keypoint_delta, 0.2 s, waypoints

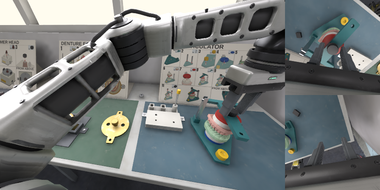R 478 164 131, 0 100 0, 96 0 -29, 44. L 250 188 199, 0 100 0, -99 0 -15, 40. Base. Camera 326, 0 57 82, 100 0 0

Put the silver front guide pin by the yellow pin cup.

R497503505499500495501500505 L498487503 B500500500
